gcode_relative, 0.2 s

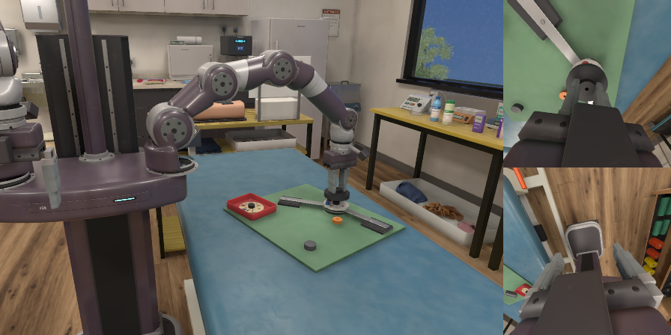R 341 -75 277, 0 0 -100, 0 -100 0, 94. L 23 701 88, 0 1 -100, -11 99 1, 29. Base. Camera 943 119 518, -90 29 -33, 30 95 1

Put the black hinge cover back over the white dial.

T2 G91 G1 X0.6 Y-0.4 Z-4.6 A0.0 B0.0 C0.0 S24.1
